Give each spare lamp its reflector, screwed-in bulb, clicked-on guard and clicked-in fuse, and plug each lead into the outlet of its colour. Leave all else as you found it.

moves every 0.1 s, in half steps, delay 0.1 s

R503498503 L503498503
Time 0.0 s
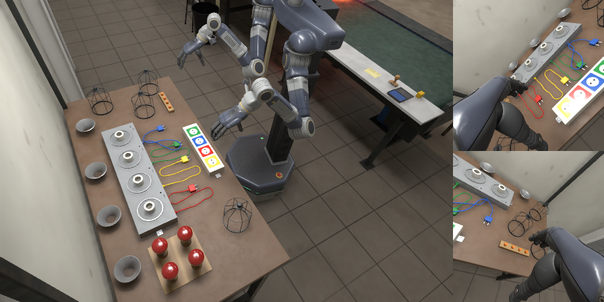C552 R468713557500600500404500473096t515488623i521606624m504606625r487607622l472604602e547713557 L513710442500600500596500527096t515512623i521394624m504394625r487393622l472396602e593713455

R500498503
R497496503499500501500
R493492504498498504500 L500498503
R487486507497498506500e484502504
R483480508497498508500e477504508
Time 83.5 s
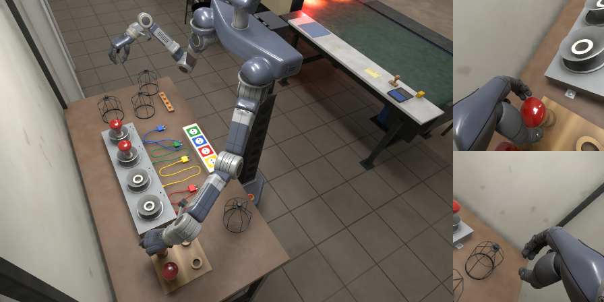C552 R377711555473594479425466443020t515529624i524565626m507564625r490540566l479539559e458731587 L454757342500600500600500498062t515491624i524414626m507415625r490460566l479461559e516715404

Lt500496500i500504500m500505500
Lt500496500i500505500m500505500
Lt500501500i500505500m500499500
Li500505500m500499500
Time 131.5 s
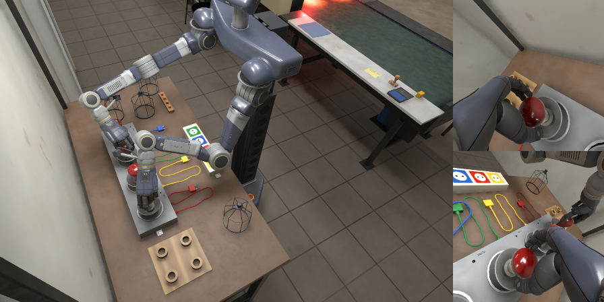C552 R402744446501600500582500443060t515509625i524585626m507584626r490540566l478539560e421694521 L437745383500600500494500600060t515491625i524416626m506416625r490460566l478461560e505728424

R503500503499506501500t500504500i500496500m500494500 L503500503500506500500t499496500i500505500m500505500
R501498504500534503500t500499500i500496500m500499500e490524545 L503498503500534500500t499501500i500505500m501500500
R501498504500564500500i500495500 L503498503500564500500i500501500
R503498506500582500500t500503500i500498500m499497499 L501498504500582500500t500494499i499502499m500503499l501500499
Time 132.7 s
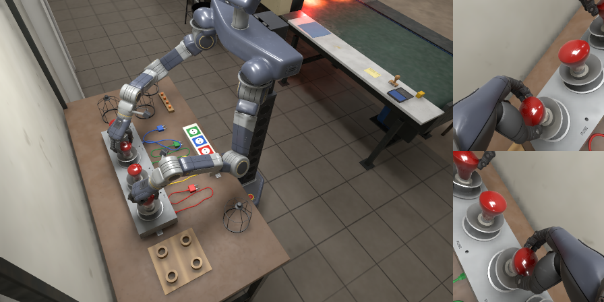C552 R402745446501600500441501419050t516515625i525580626m507580626r490540560l479539554e426715544 L437745383501600500600499503050t516487624i523422625m506422625r490460560l479461554e523729417

R498498504501600501500t500516497r500501497l500501498 L503498503500598500500
R498496504501600501500 L501496501500600500500t499482498r500499498l500499499
R500496506501600501500 L501496501500600500500
R500496506500584503500r499501499l500501499e516474424 L503496503500584500500
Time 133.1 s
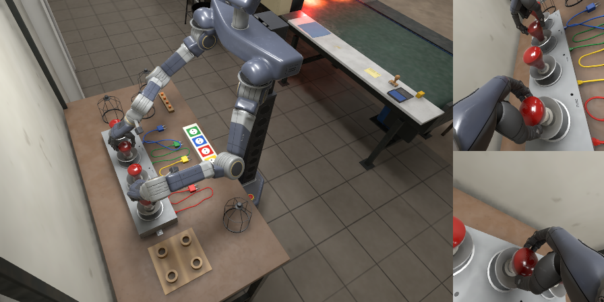C552 R402745446501600500402501482050t516514624i525579626m507579626r490541557l479540552e430715530 L437745383500600500575500434050t517487624i524422626m506421625r491460557l479460552e516717406

R501496504500546503500 L503496503500546500500t497482497m501509498r499498499l500499499
hold
Rt499518498r500501499l500501499
hold
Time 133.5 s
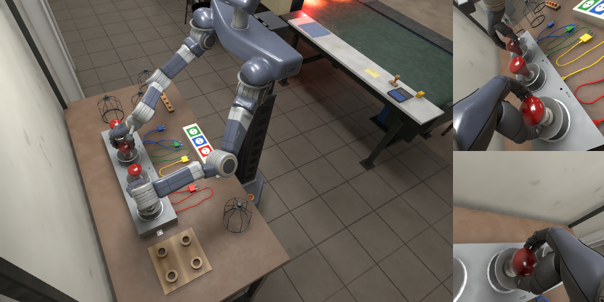C552 R402745446500600500401500512050t516514624i525579626m507579626r490541557l478541551e432712520 L437745383499600500553501415050t516487624i524422626m506421625r490458556l478459551e509708402

R501498504500500500500
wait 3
Rt499512498i499494499m499492498r500501500 Lt498488499i500507499m500507499
Rt500504500i500498500m500498500r500501500 Lt499497500i500502500m500502500
Rt500499500i500501500m500501500r500499500 Lt500501500i500499500m500499500
Rt500498500i500502500m500502500r500499500 Lt500502500i499498500m500498500
Rt500497500i500503500m500503500 Lt500503500i499497500m500497500
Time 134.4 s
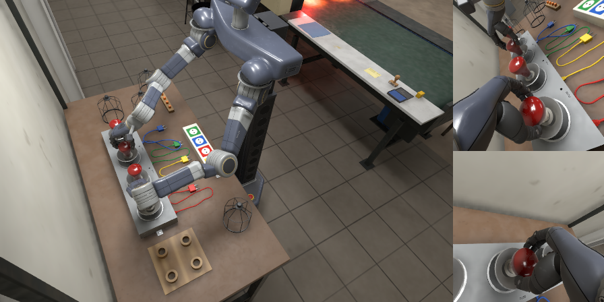C552 R402745446500600500401500512052t517512625i525580626m507580626r490542556l478542551e432712520 L437745383499600500553501415053t515488625i524421626m507420626r490458556l478459551e509708402

Rt499496500i500504500m500504500 Lt500504500i500495500m500496500
Rt499497500i499504500r500498503l500499501 Lt500503500r500502503l501502503
Ri499502500r500499506l501498505 Lt500501500r500502506l500502505
R501498501500490500500t499500500r500499505l501497505 L500498503500490500500r500501505
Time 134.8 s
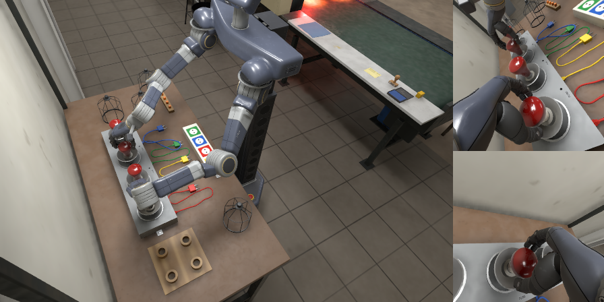C552 R402745446500600500401500512061t516509625i525584626m507584626r490541557l478542551e432712520 L437745383500600500553500415061t515491624i524416626m507415626r490458557l478459552e508708402

R500498503500452500500i499500500l501499505 L500498503500454500500r500500503
R501498504501418499500r500500502l500500504 L503498503499420499500r500500502l501500502
R503496506499404499500r500500502e478516581 L503498506499404499500r500500502
R501496504499400499500r500500502l500500502 L503498506500400500500r500500502l501500502
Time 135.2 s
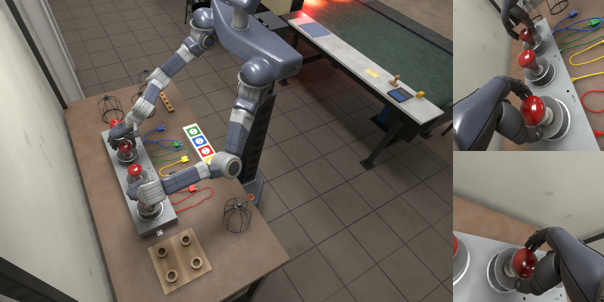C552 R402745446500600501402500479061t515508625i524585626m507585626r490540562l479539557e430715528 L437745382500600500577500437062t515492624i524415626m507415626r490460562l478461556e515716405

R501498504500400500500r500500502 L501498504501402501500r500500502l500500502
R500500503499402499500r500500502 L500498503500402500500r500500502
R499500501499404499500r500500502e481482538 L499498501500404500500r500500502l500500501
R499498501497406500500 L500498503500406500500
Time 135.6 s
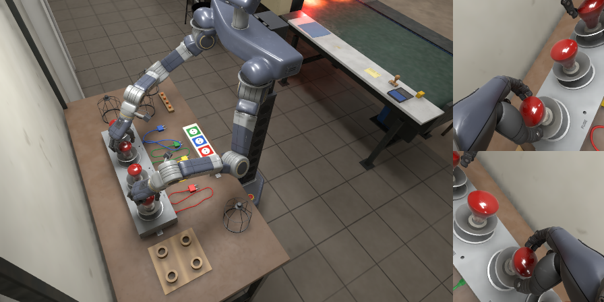C552 R402745447500600501444501417061t515508625i524585626m507585626r490540565l479539559e427716542 L437745383500600500600500507062t515491624i524415626m507415626r490460565l478461559e522729416

R500498503499406499500 L500498503500406500500
R500498503499406499500 L500500503499406499500
R500496500499404499500 L501500501499404499500e462496509
R501498499499402499500 L501498501500402500500
